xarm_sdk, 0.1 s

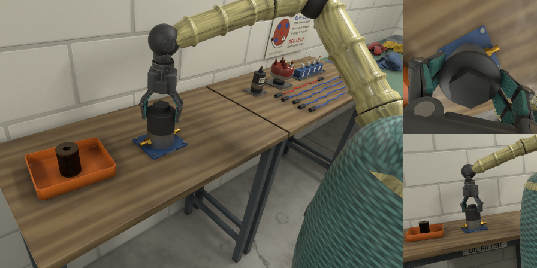R 697 57 962, -1 0 -100, -77 -64 0, 89. Camera 123 616 1428, 49 -67 -55, -76 -64 11
arm.set_servo_cartesian([696.8, 56.7, 962.4, 179.9, 0.3, -50.4])
arm.set_gripper_position(673)

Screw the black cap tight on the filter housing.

arm.set_servo_cartesian([696.0, 56.8, 962.2, 179.5, 0.0, -76.4])
arm.set_gripper_position(575)
